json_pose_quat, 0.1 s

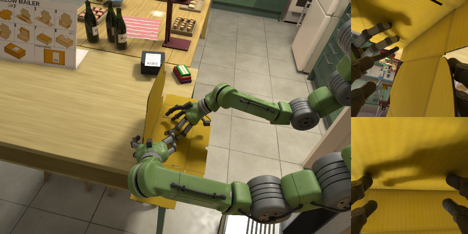R 587 -44 809, 69 24 -69, -32 95 0, 91, tips 19 -54 146, 18 54 146, -18 53 147, -18 -53 147. L 589 127 899, 27 -83 -48, 88 41 -22, 90, tips 19 53 147, 18 -53 147, -18 -53 147, -18 53 146. Base. Camera 401 627 1538, 18 -69 -70, -94 -33 9
{"right": {"position": [0.587, -0.044, 0.809], "rotation": [0.390, -0.149, 0.906, 0.066], "gripper": 0.091, "thumb": [0.019, -0.054, 0.146], "index": [0.018, 0.054, 0.146], "middle": [-0.018, 0.053, 0.147], "ring": [-0.018, -0.053, 0.147]}, "left": {"position": [0.589, 0.127, 0.899], "rotation": [0.370, 0.414, 0.754, -0.350], "gripper": 0.090, "thumb": [0.019, 0.053, 0.147], "index": [0.018, -0.053, 0.147], "middle": [-0.018, -0.053, 0.147], "ring": [-0.018, 0.053, 0.146]}, "base": [0.000, 0.000, 0.000]}

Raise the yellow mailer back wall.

{"right": {"position": [0.583, -0.045, 0.780], "rotation": [0.377, -0.145, 0.913, 0.060], "gripper": 0.076, "thumb": [0.022, -0.047, 0.147], "index": [0.018, 0.051, 0.148]}, "left": {"position": [0.631, 0.141, 0.892], "rotation": [0.319, 0.387, 0.804, -0.318], "thumb": [0.018, 0.052, 0.147], "index": [0.018, -0.054, 0.147]}}
